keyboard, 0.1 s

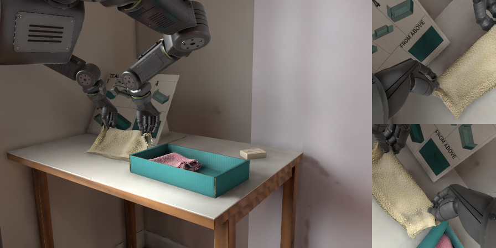R -146 254 1095, -8 98 -20, 35 22 91, 1, tips 16 37 102, 18 51 105, 5 51 106, -10 44 102, -23 46 92. L -293 257 1194, -14 97 -18, -59 -23 -78, 0, tips 15 -41 101, 19 -53 106, 1 -45 104, -11 -42 102, -23 -43 92. Base. Camera 1082, 0 20 98, 100 1 0

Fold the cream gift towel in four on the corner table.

R> d2 f4 w3 k1 x1 L> d2 f4 w3 k1 j1
